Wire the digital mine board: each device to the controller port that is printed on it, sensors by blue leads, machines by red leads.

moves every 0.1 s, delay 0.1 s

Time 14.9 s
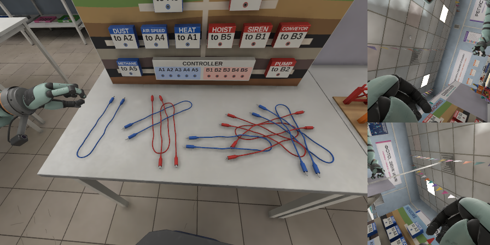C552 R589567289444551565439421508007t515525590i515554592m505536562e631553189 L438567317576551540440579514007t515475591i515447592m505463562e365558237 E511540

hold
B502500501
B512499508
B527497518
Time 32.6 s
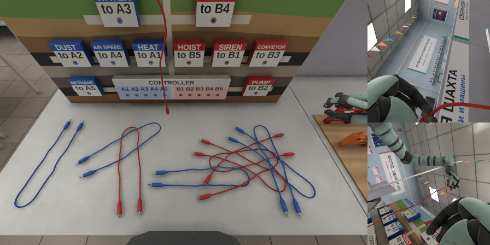C554 R575567304432551553439421497007t515525590i515554592m505536562e636553214 L477476341512575565425550456000t514468591i516455591m505462553e412510283 E500541

hold
hold
hold
hold
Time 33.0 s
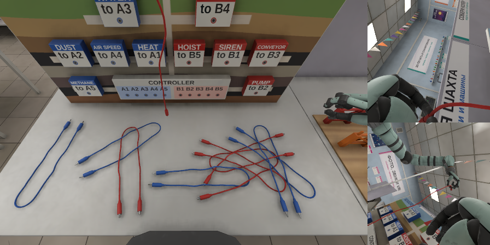C554 R575567304432551553439421497007t515525590i515554592m505536562e636553214 L477476341512575565425550456000t514468591i516455591m505462553e412510283 E500541

hold
hold
hold
hold
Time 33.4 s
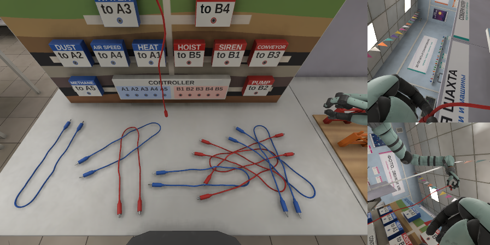C554 R575567304432551553439421497007t515525590i515554592m505536562e636553214 L477476341512575565425550456000t514468591i516455591m505462553e412510283 E500541

hold
hold
hold
hold
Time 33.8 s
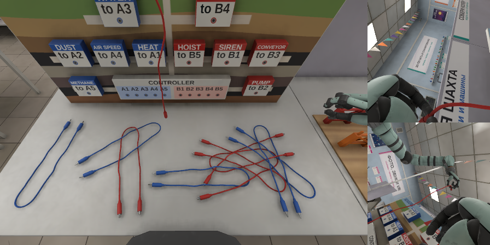C554 R575567304432551553439421497007t515525590i515554592m505536562e636553214 L477476341512575565425550456000t514468591i516455591m505462553e412510283 E500541

hold
hold
hold
hold
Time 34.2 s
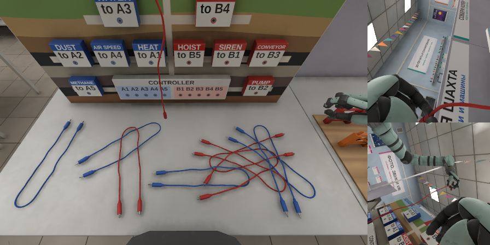C554 R575567304432551553439421497007t515525590i515554592m505536562e636553214 L477476341512575565425550456000t514468591i516455591m505462553e412510283 E500541

hold
hold
hold
hold
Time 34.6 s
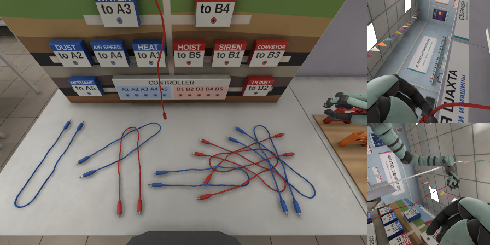C554 R575567304432551553439421497007t515525590i515554592m505536562e636553214 L477476341512575565425550456000t514468591i516455591m505462553e412510283 E500541

hold
hold
hold
hold
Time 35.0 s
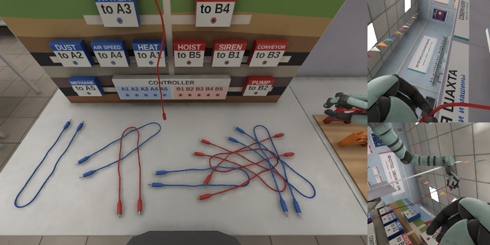C554 R575567304432551553439421497007t515525590i515554592m505536562e636553214 L477476341512575565425550456000t514468591i516455591m505462553e412510283 E500541

hold
hold
hold
hold
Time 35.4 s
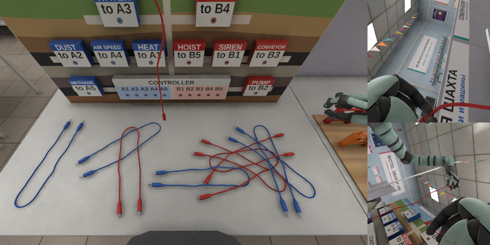C554 R575567304432551553439421497007t515525590i515554592m505536562e636553214 L477476341512575565425550456000t514468591i516455591m505462553e412510283 E500541

hold
hold
hold
R498498500500500499500 L510515494500500501500
R497497502 L522532490499500502500
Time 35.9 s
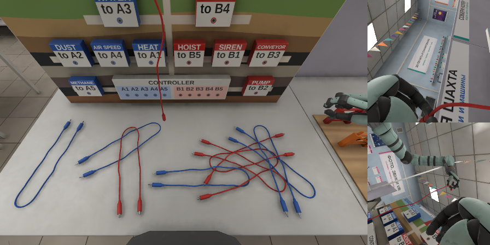C554 R575567305433551553438422497007t515525590i515554592m505536562e636553214 L479479340511575565425549456000t514468591i516455591m505462553e412511284 E500541

R496496504500500498500 L529542489497500504500t501494497
R496496505499499497500 L532546488495500507500t501493496i501507496
R495496506499499497500 L534548487494500509500t501492496i501508496
R494495507500500496500 L534548487493500511500t502490495i502509495
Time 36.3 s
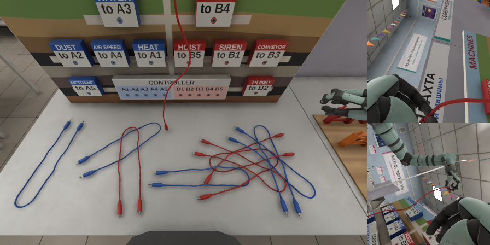C554 R574566307434554552435424497007t515525590i515554592m505536562e636549218 L494499336503580560421539453000t514468590i516455591m505462553e415516288 E500541

R493495509500500496500 L534548487492501513500t502489494
R492494509499499496500 L533548487492501513500i502510494
R492494509499499496500 L533549487492500513500t502488494
R492494510500500496500 L532549487492501512500
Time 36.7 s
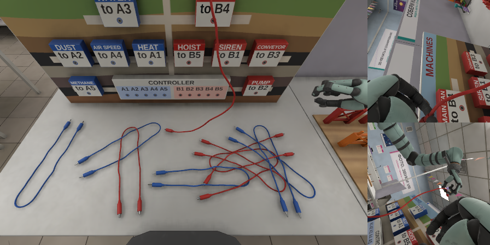C554 R571565312437558551431428497007t515525590i515554592m505536562e635543224 L509522330487585551415516450000t515468590i516455591m505462553e426516292 E500541

R492494510500500495500 L528551487492503510500
R493494508499500495500 L522554487493505507500
R492494507498499496500e486457519 L514556487494508502500
R492494508499499496500e477443523 L508557487495510498500
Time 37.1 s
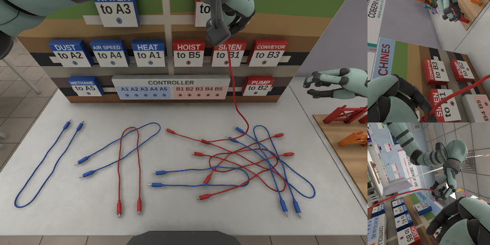C554 R567563317440563549426432497007t515525590i515554592m505536562e631531231 L519547325481588543410502456000t515468590i516455591m505462553e434526297 E500541

R493494509500501496500e478456519 L504558487496511494500e491560511
R493494508500501496500e484475515 L504558487497512490500t501490495i501509495e489575507
R494495506499500496500 L506558487498512486500t501494497i501506497e485584498
R496496505499500497500 L506558487499512483500t501495498i500505498e483593486
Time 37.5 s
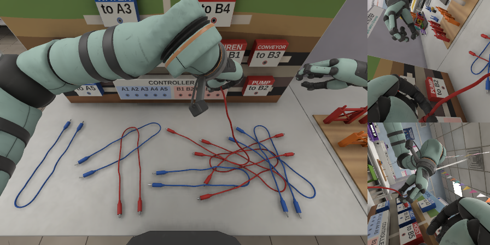C554 R566562321444567549423437498007t515525590i515554592m505536562e625518237 L522571320497591541405510470000t515468590i517455591m505462553e431547299 E500541

R496496504500499498500 L505559492499512481500t500495497e486605468
R495495504500499497500 L502558502499511479500t501493496i500506496e488598456
R495495504 L500549522500507481500t501492496i501507496e491565461
R495496503499500498500 L498540541501503484500t501491495i501508495e497534476
